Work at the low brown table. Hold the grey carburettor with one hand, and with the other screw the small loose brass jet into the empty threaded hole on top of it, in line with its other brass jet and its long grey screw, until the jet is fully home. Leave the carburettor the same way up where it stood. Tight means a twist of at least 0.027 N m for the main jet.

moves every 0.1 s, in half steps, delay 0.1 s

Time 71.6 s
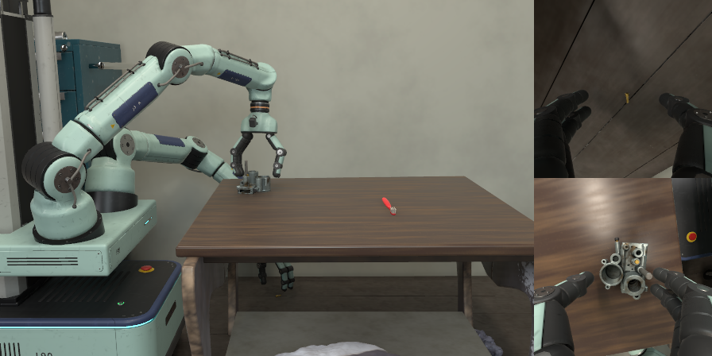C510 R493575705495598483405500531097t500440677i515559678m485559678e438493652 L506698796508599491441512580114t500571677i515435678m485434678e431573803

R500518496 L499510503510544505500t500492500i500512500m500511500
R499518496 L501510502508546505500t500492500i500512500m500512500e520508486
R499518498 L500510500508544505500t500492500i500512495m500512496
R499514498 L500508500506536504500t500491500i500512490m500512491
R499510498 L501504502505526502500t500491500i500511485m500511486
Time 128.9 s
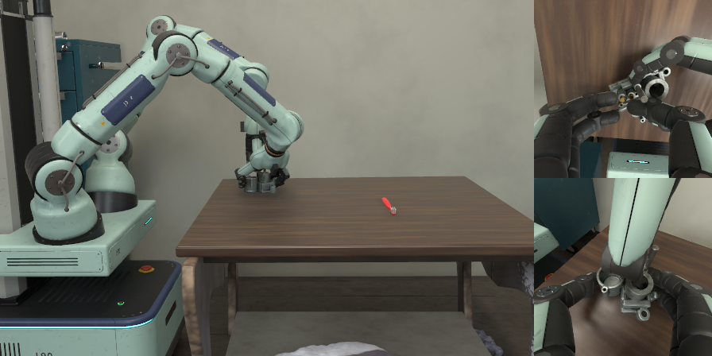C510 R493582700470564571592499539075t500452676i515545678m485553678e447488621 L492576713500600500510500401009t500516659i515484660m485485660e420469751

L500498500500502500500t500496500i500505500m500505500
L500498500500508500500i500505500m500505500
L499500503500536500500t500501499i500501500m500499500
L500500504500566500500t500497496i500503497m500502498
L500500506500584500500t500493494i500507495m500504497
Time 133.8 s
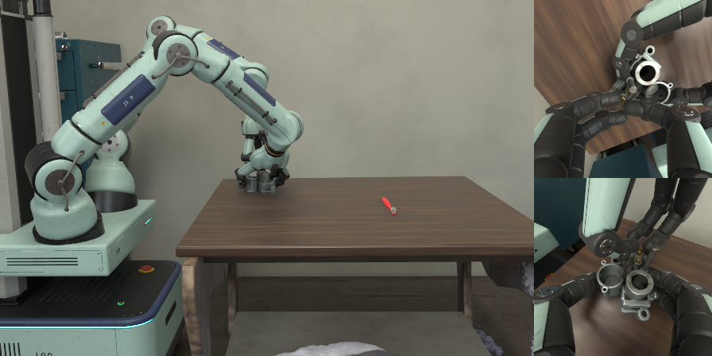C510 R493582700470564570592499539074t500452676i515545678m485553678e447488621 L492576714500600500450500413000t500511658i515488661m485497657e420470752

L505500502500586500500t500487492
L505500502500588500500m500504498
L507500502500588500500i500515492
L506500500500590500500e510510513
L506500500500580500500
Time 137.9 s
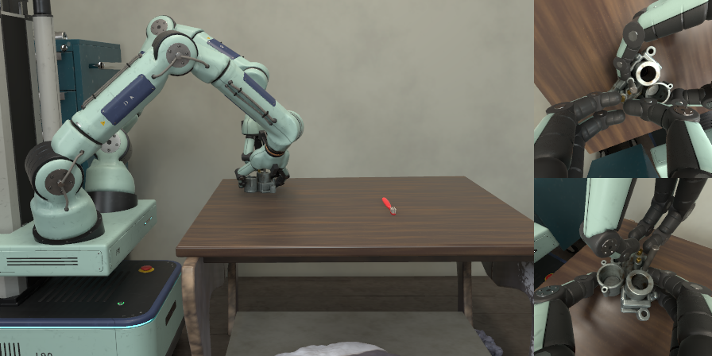C510 R493582700470564571592499539074t500452676i515545678m485553678e447488621 L492576714500600500457500410000t500512659i515489661m485493659e420469751

L503500503500554500500t500488492i500512493m500508495
L503500503500556500500t500487492i500513493m500506497
L503500503500556500500
L503500503500552500500t500487492i500514493
L501500502500534500500t500487492i500515492m500504498
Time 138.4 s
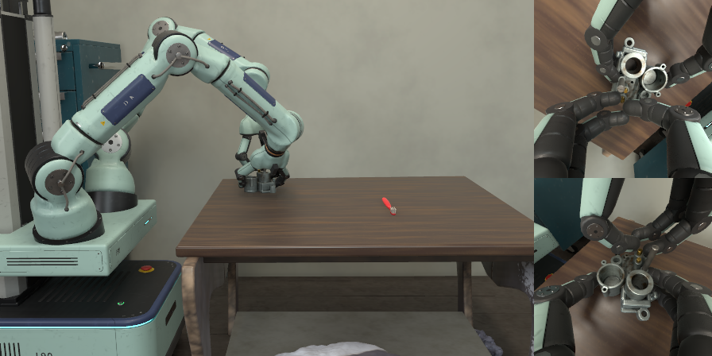C510 R493582700470564571592500539074t500452676i515545678m485553678e447488621 L493576715500600500420500440000t500511658i515488661m485498656e421471753

L501500502
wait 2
Lt500493496i500508496m500502499
Lt500499500i500501500m500500499
L501500502500498500500t500501500i500499500m500499500
L501500502500490500500m500499500
L497500499500462500500t500501500i500498500m500499500
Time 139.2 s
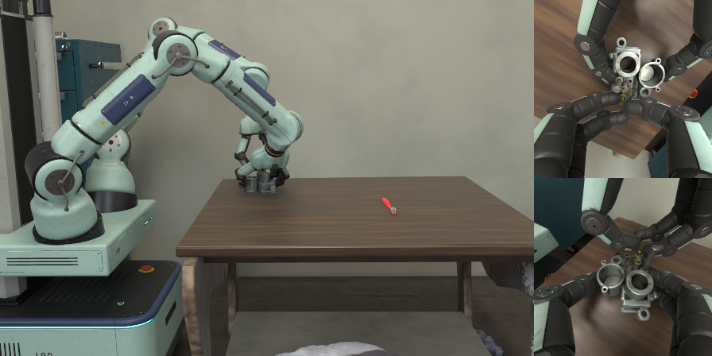C510 R493582700470564571592499539074t500452676i515545678m485553678e447488621 L493576715500600500415500448000t500512659i515488661m485498656e421471754

Ri500483498m500476497 L497500497500432500500t500502500i500498500m500498500
L496500495500416500500t500505499i500495500m500494500
L496500495500412500500t500506500i500494499m500489502
L497500493500412500500i500496499m500489503
L498500494498412501500i500499499m500491503
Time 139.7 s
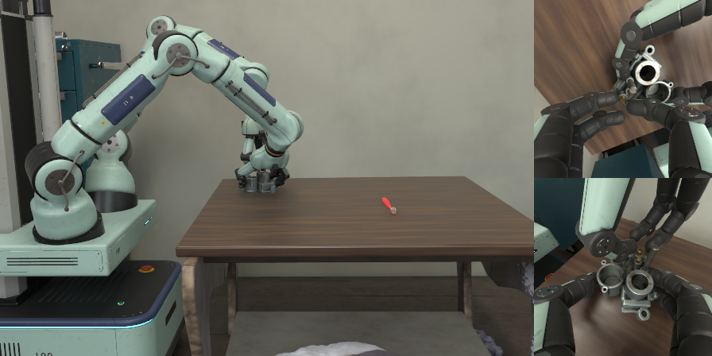C510 R493582700470564571592499539075t500452676i515545678m485553678e447488621 L492576714500600500463500407008t500517659i515483661m485490657e420470752

L498500494498420501500t500501500e499498498
L499498496500448500500
L499500498500476500500
L500500500500492500500
hold
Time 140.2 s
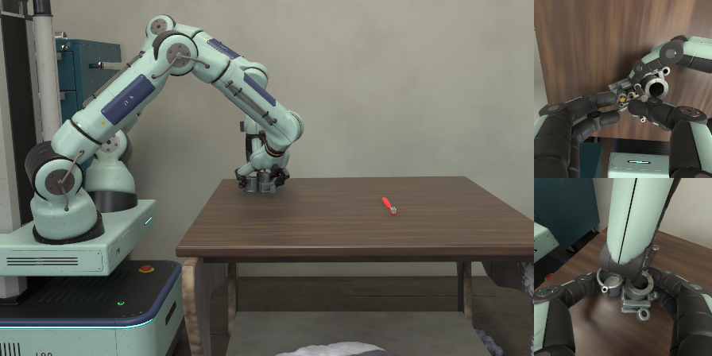C510 R493582700470564571592499539075t500452676i515545678m485553678e447488621 L492576713500600499510499401013t500518659i515482660m485484660e420469751

L500500500
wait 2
Rt500523496i500485498m500480498 L500496500t500502500i500499500m500498501
Rt500519497i500488499m500483498 L500488500t500505500i500495500m500494501
Rt500516498i500490499m500485499 L500470500t500508500i500492500m500491500
Rt500514498i500491499m500486499 L500450500t500507500
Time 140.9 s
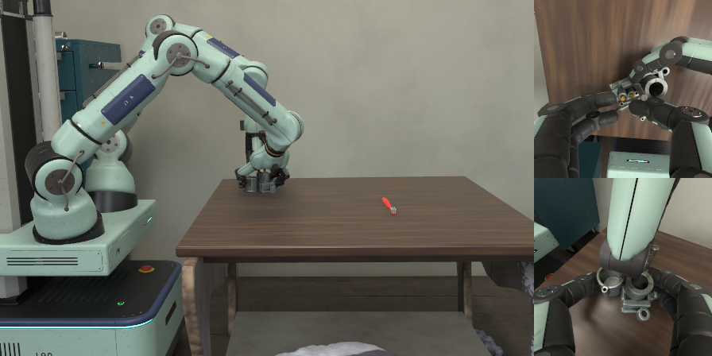C510 R493582700470564571592499539075t500452676i515545678m485554678e447488621 L492574713500600500511500401018t500521659i515480660m485481660e420469751

Rt500512498i500492499m500487499 L498422505
Ri500493499m500488499 L496404512499502498500m500498500
Rt500511499i500494500m500489499 L491414531495514493500
R500500500500498500500i500495500 L484440551490524487500
R500500500496492500500t500510499m500488499 L479460568487530484500
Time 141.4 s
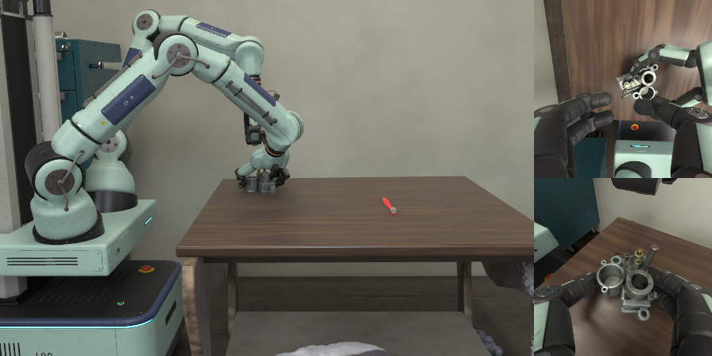C510 R493582700470564571592499540076t500452676i515546678m485554678e447488621 L491555718504600497504497400030t500527658i515475660m485475660e410465750

R503498501492482497500 L477470573486534480500
R504498505487470494500t500510499m500489500 L478476575487534477500
R505498507484460491500 L478476575489534477500
R503496507485456489500 L478476575491534476500
R503498507484456487500 L478478575491534476500
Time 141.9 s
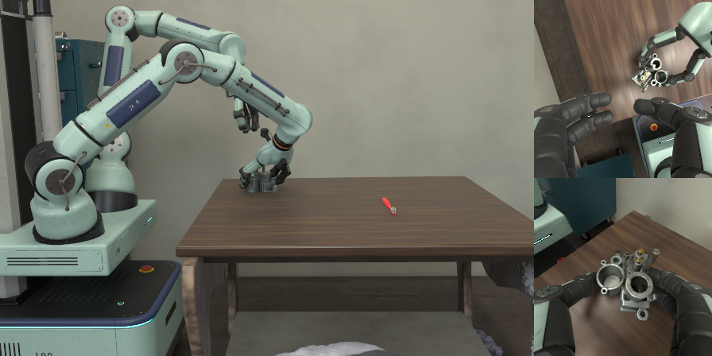C510 R494582701459572556580499560076t500451676i515546678m485554678e450492626 L485547736520596482473488404030t500527658i515474660m485475660e387461752

R503498507486454486500 L478478575492532475500
R503498507488454485500 L478478575492532473500
R502498506489456487500 L477476573494530472500
R500498506490456487500 L478478571495530472500
R498498507492456486500 L482482563497526475500
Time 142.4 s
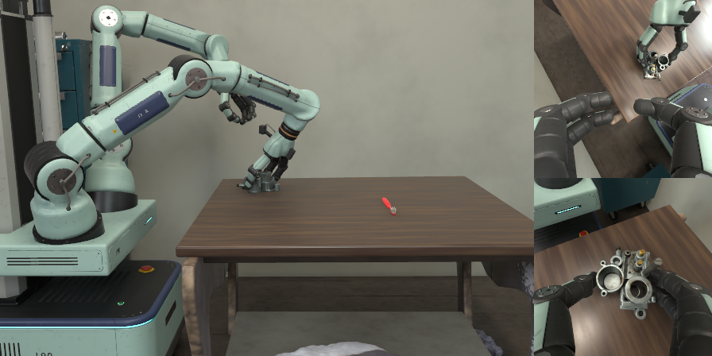C510 R494582701451583529550500586076t500451676i515546678m485553678e453502637 L480541755535588468445491417030t500527658i515474660m485475660e374460750

R498498507493454483500 L484484553498522477500
R498498507493454483500 L488488541500516483500
R500498504496454484500 L490490530499512487500
R500498504497454486500 L496494517500506494500
R498498505499454486500
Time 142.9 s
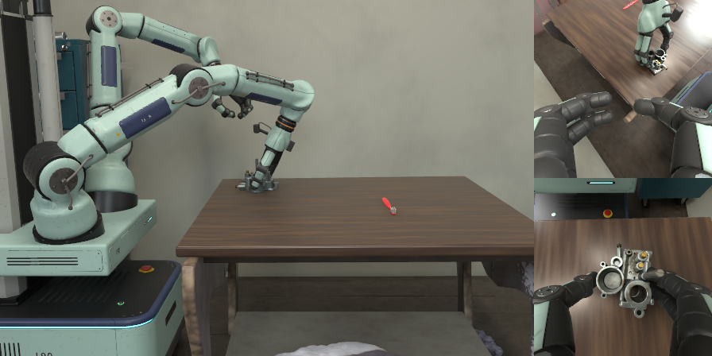C510 R494582702457590506512499599076t500451676i515546678m485553678e452507647 L477537766543581460432500427030t500527658i515474660m485474660e371460751

R498498505499454486500
R497498503501454485500
R497500503501454487500
R495500504501452487500
R497502503502452489500e475480514
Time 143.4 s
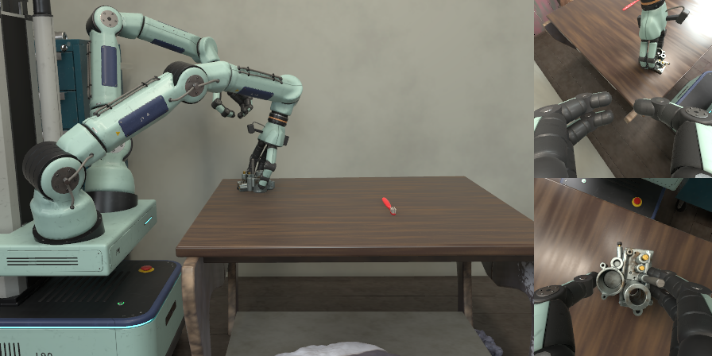C510 R494581703469595491471499596076t500451676i515546678m485553678e448506653 L477537767543581460432500427030t500527658i515474660m485475660e372460752

R497502503504452488500
R498502501505454490500
R496502501505452490500
R496502501503452490500
R496502501503452492500
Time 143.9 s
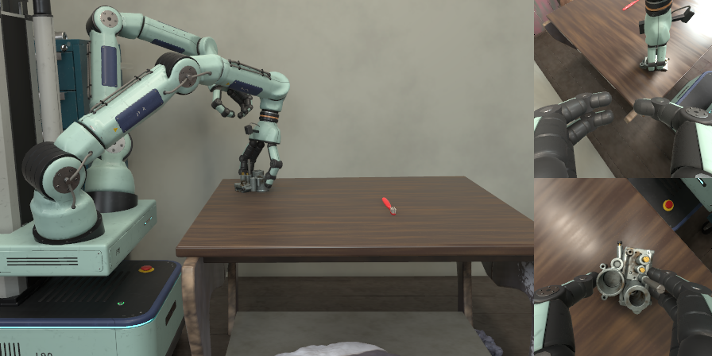C510 R494581704482597485433499575076t500451676i515546678m485553678e443500653 L477537767543581460432500427030t500527658i515474660m485475660e372461751

R497504499504452494500
R497504499504452494500
R497504499502458495500
R498506501502464495500
R499506498501474497500
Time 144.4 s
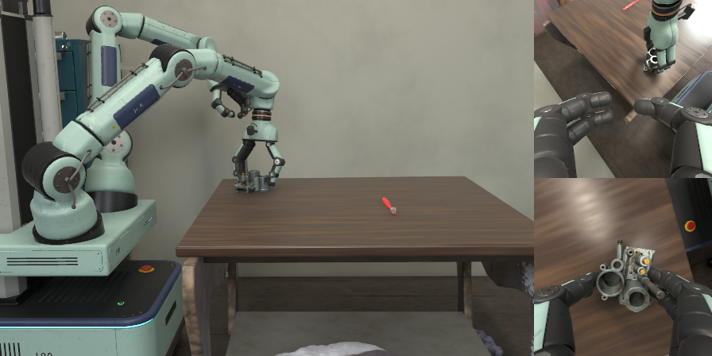C510 R493581704492598484410499543076t500451676i515546678m485553678e440495651 L477537767543581460432500427030t500527658i515474660m485475660e372461751

R501506497501482497500
R501506497500490496500
R501506497499494496500
hold
R503506497
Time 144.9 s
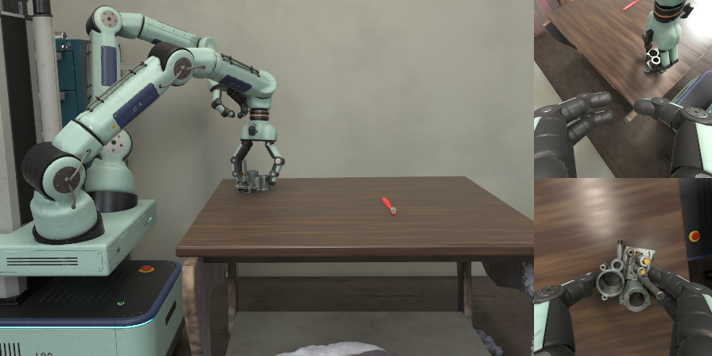C510 R493581705494598483405499531076t500451676i515547678m485553678e440494651 L477537767543581460432500427030t500527658i515474660m485475660e372461751

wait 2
R501502497t500505499i500497500m500495499
R500500500t500501500i500499500m500499500
Rt500499500i500501500m500501500
R500498500501500497500
Rt500499500i500502500m500501500
R500494500t500499500i500503500m500501500
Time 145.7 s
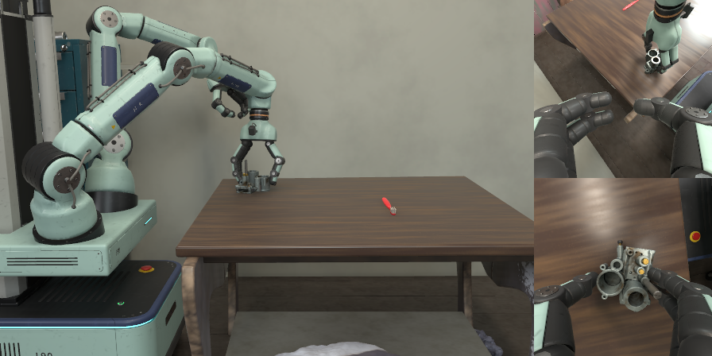C510 R493581705495598484405500531079t500450676i515547678m485555678e439494650 L477537767543581460432500427030t500527658i515474660m485475660e372461751

R501484502t500495500i500506500m500505500
R501472502t500490500i500511500m500508500
R501460502t500488500i500512500m500510500
R501448502t500488500i500513500m500511500
R501432504t500490500i500511500m500511500
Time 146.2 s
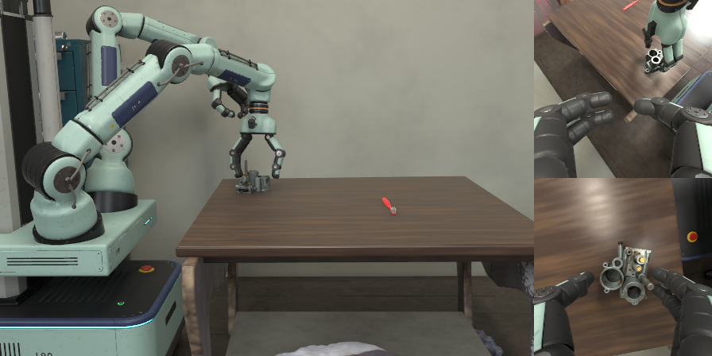C510 R493574705495599484405500531099t500439677i515558678m485563678e438492650 L477537767543581460432500427030t500527658i515474660m485475660e372461751

R500422504t500493500i500508500m500507500
R499418503m500503500
R494418500m500499500
R480424488m500498500
R466434473m500497500
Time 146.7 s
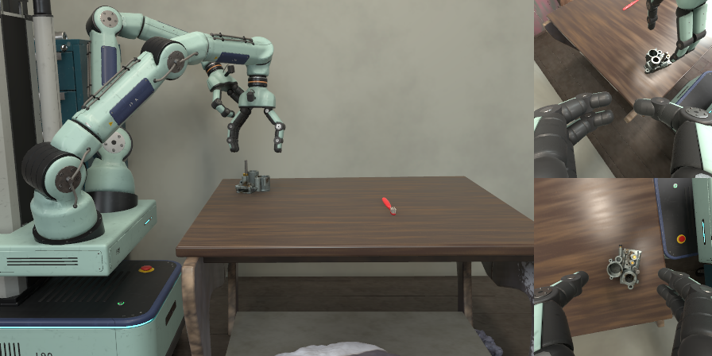C510 R492554706495599484405500531116t500431677i515568678m485571678e435490652 L477537767543581460432500427030t500527658i515474660m485475660e372461751

R452452459
R441468452
R437476449
R439478449
R449482458
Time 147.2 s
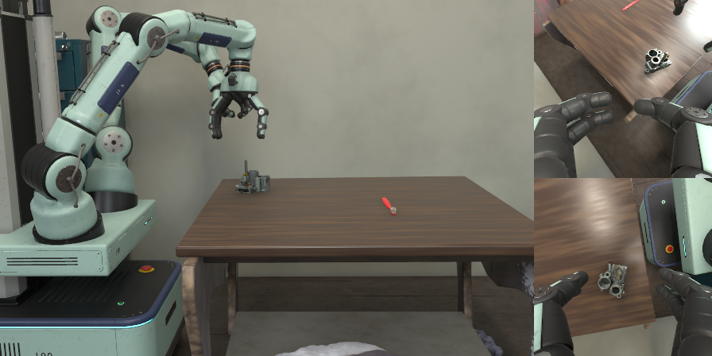C510 R478543694496599484405501531115t500431677i515568678m485569678e425475639 L477537767543581460432500427030t500527658i515474660m485475660e372461752

R464486469
R481492484
hold
hold
hold
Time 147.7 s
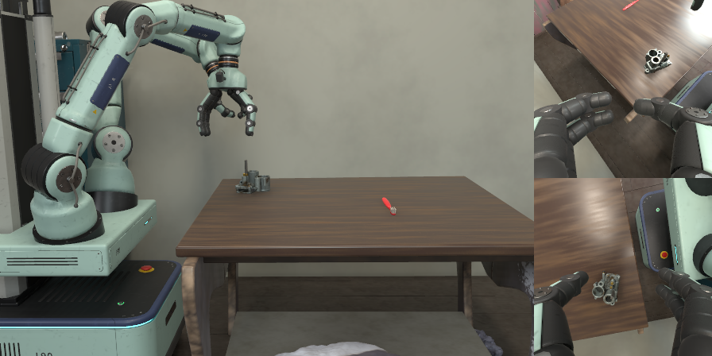C510 R472541689495599484405501531115t500431677i515568678m485569678e419469631 L477537767543581460432500427030t500527658i515474660m485475660e372461751

hold
hold
hold
hold
hold
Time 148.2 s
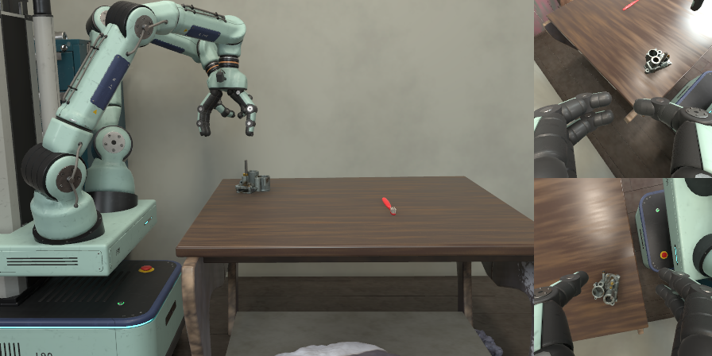C510 R472541689495599484405500531115t500431677i515568678m485569678e419469631 L477537767543581460432500427030t500527658i515474660m485475660e372461751

hold
hold
hold
hold
hold
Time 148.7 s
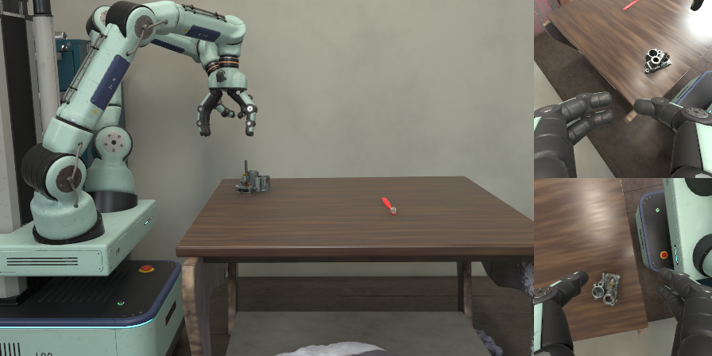C510 R472541689495599484405500531115t500431677i515568678m485569678e419469631 L477537767543581460432500427030t500527658i515474660m485475660e372461751

done
